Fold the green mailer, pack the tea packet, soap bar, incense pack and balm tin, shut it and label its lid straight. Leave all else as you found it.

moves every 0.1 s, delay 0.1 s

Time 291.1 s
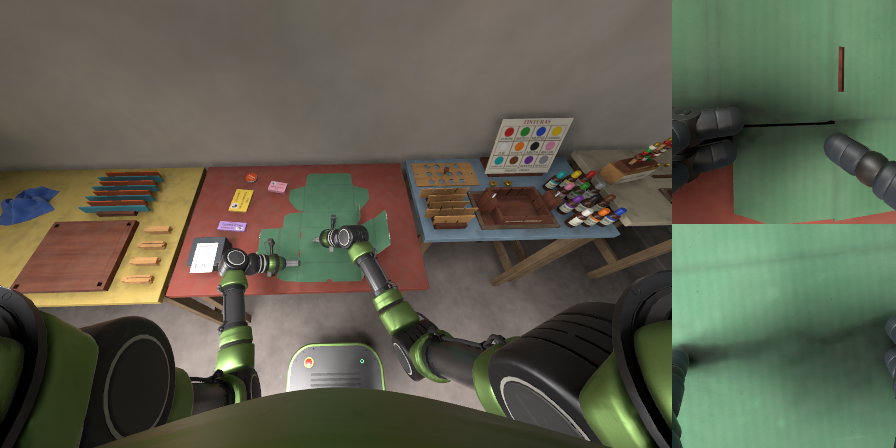C558 R502715367503590543600497500126t500425646i512574646m488576646e554654265 L458716342528589537596474491050t500533630i512469630m488464631e452656243

L501483499500507482500m500509499
L503480500500506484500
Rm500494502 L507478500500505487500m500511498
L512477501500504492500m500513497
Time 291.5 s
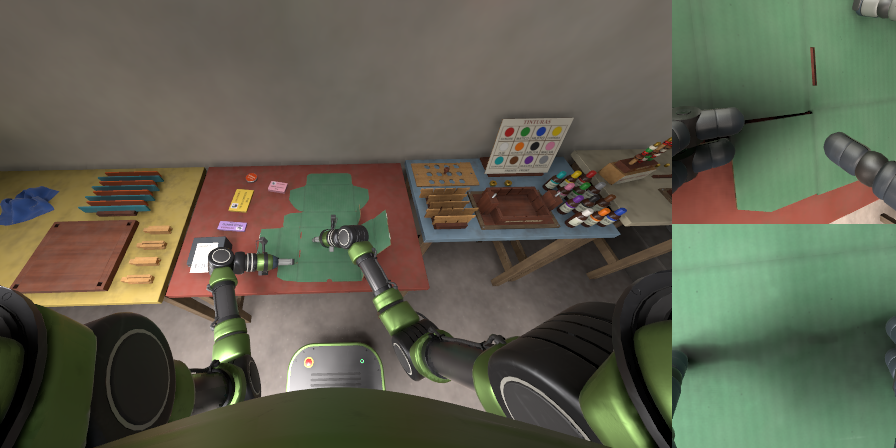C558 R502715367503590543600497500126t500425645i512574646m488577646e554654265 L458711341545582535589457485050t500533630i512469630m488463632e450656247

Rt500500501m500493503 L518478501m500514497
Rm500492503 L524480501500500499500m500514497
L529484501500499502500
Rm500492503 L534491502500498505500m500505500
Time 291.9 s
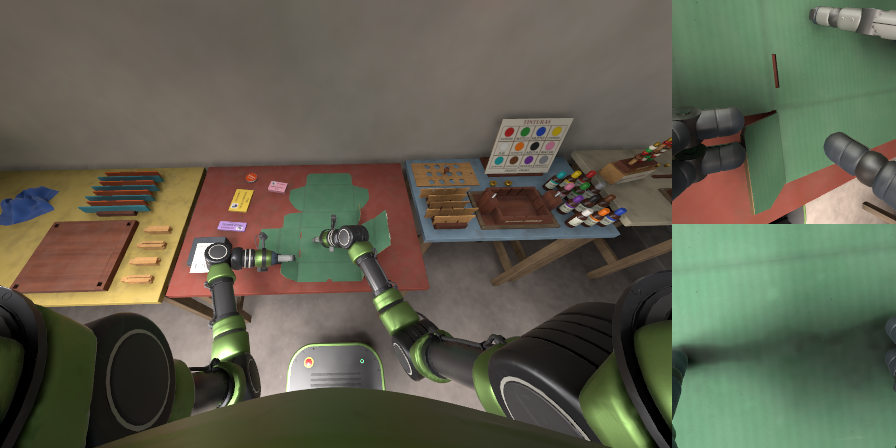C558 R502715367503590543600497500126t500424645i512574646m488576646e554654265 L463703341551579533586452482045t500533630i512469630m488472629e450656247

Rm500492503 L538499503500497507500t500497500i500502500m500502501
Rt500502501m500492503 L541507502500496509500t500497499m500500501
L541511503500495511500t500494498i500504499m500501500
Rt500503501 L538517503500495512500t500496498m500501500
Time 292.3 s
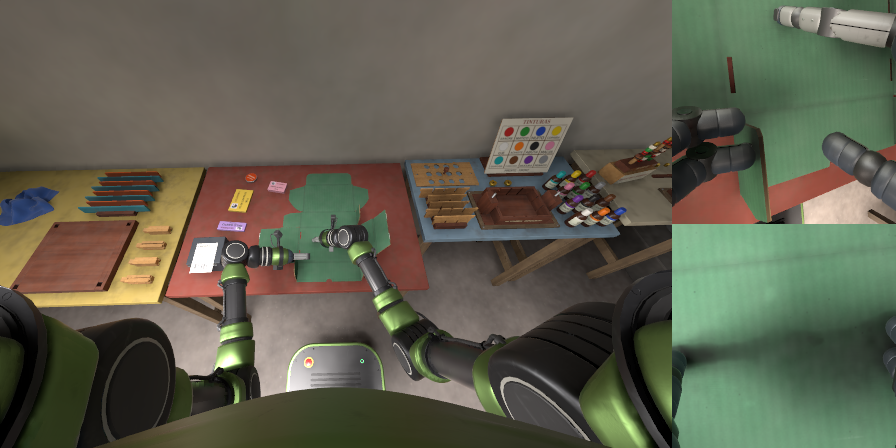C558 R502715367503590543600496500126t500423645i512574646m488575646e553654265 L474702342543583534590459485041t500531630i512470630m488476629e451655242

Rm500491503 L533522503500494512500t500497499i500503499m500502500
Rt500503502m500491504 L525525503500495512500t500498500i500503500
L518525502500495511500t500498500m500503500
Rt500504502m500490504 L511520502500497508500t500498500i500503500m500503500
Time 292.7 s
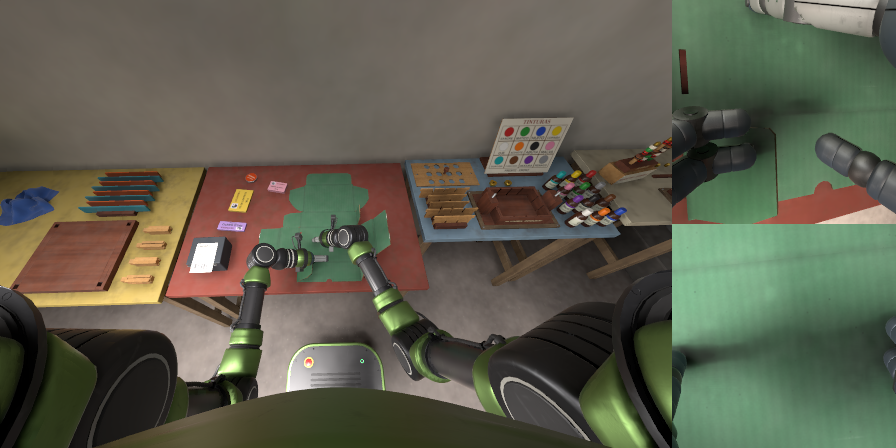C558 R502715367503590543600496500126t500424645i512574646m488575646e553654265 L486709343528589536596473491035t500527628i512473629m488477629e450655239

L506515501500498505500t500497499i500503500m500503500
L503508501t500496499i500503500
L501504501t500496499i500504499m500502500
Rm500489504 Lt500501502i500500501m500496502
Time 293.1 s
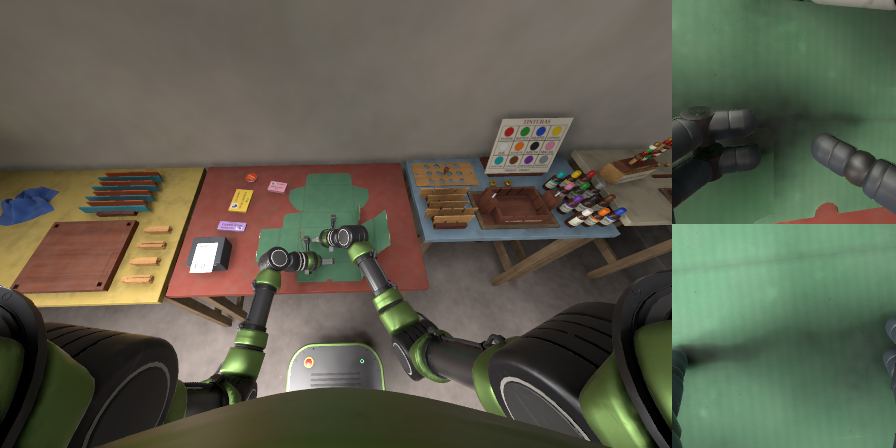C558 R502715367503590543600497500126t500424645i512574646m488575646e553654265 L488714343520591537598481494029t500524627i512476630m488480629e449655239

Rt500504502 L499499500m500495502
Rm500488504 L493490495502499501500m500494502
Rt500505502 L486481489504499502500t500497501i500503501m500503501
L476478482505498504500t500496500i500505500
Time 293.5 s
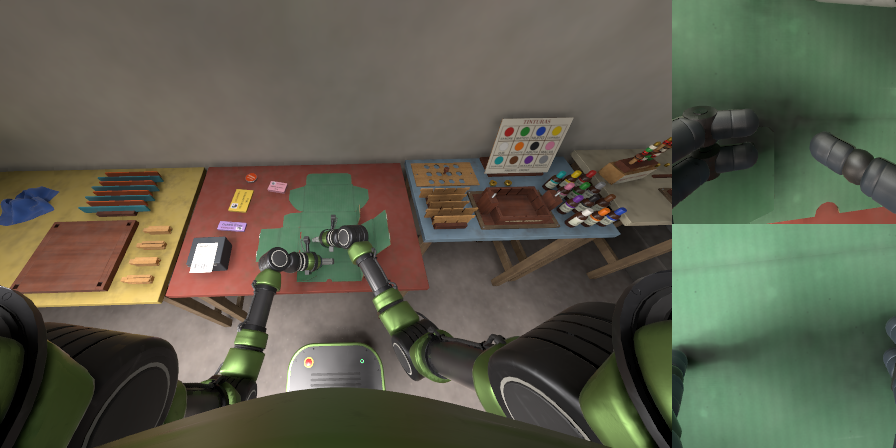C558 R502715367503590543600497500126t500424645i512574646m488575646e553654265 L488713343520590538598481494031t500524629i512477630m488477630e449655238

Rm500488504 L468481479506498504500t500495500i500505500m500505500
L464489479506498504500t500495500i500505500m500505500
Rm500487504 L465496482505499504500t500495500i500505500m500505500
Rt500506502 L471503489503499503500t500495500i500505500m500505500
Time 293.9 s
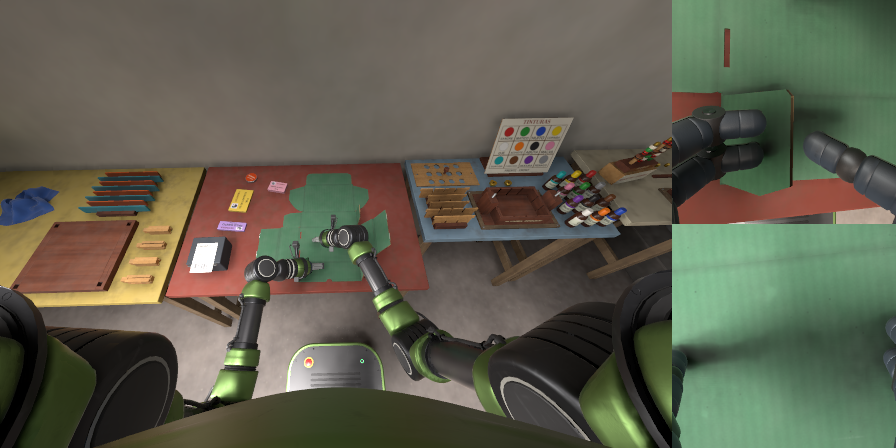C558 R502715367503590543600497500126t500424645i512574646m488575646e553654266 L478707336515588544599485495021t500520629i512482631m488481631e450653227

Rm500486504 L478506496t500495500i500505500m500505500
L487506500t500495500i500505500m500505500
L494504501500500500500t500495500i500505500m500505500
Rm500485505 Lt500495500i500505500m500505500
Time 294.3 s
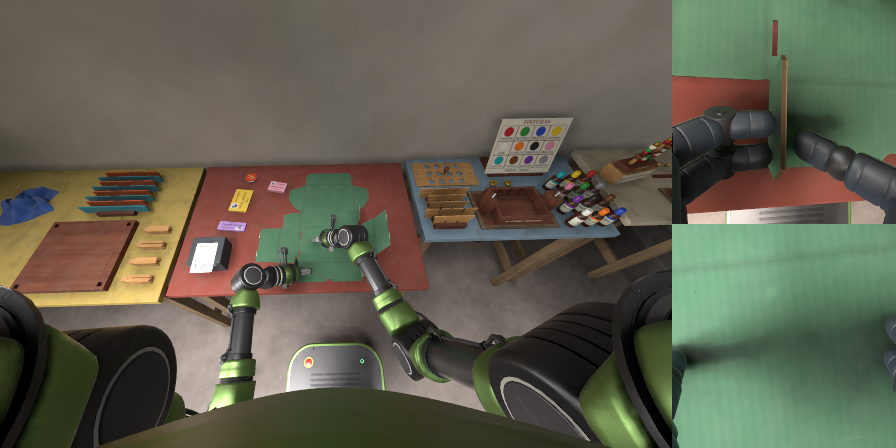C558 R502715367503590543600497500126t500424645i512574646m488576646e553654266 L470708333513587547599488496010t500514629i512487631m488487631e452652223

Rt500507502 Lt500495500i500505500m500505500
Lt500495500i500505500m500505500
Rt500507503m500484505 L501500502t500500499i500501500m500501500
Rm500484506 Lt500496496i500503497m500503497
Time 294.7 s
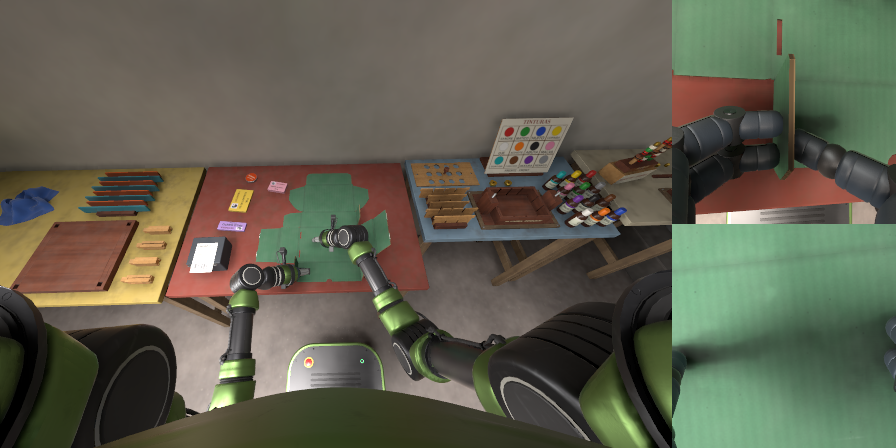C558 R502715367503590543600496500126t500424644i512574646m488576646e553654266 L469708333513587547599488495000t500509630i512492631m488492631e453652223

Rt500508504 Lt500491493i500506495m500506495
Rm500483506 Lt500488492i500509494m500509494
Lt500489493
hold
